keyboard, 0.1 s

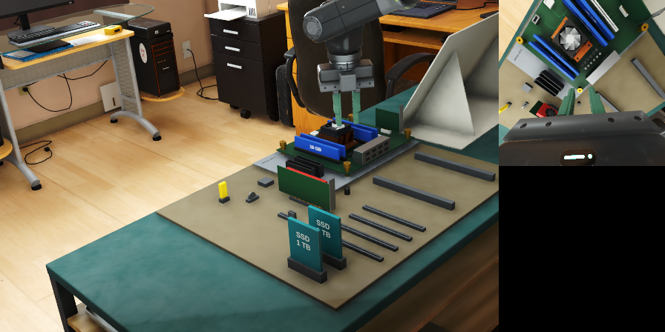R 158 534 1314, 1 100 2, 100 -1 1, 26. Base. Camera 670, -4 43 90, 100 10 0

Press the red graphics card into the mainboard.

> a15 f1 s20 q6 x3
